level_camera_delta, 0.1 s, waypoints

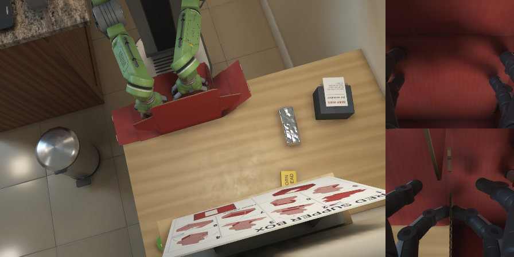R -240 1210 437, 0 100 0, 97 0 26, 64, tips 18 -40 146, 18 39 146, -18 7 142, -18 -6 142. L -100 1232 516, 0 100 0, 97 0 25, 118, tips 18 69 147, 18 -64 148, -18 -69 147, -18 64 148. Base. Camera 1253, -7 95 29, 100 8 0

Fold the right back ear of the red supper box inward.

R500503500501501499499t500500500i500500500m500488494r500512494 L499458502498500500508t500506499i500492500m500496500r500509500 B500500500
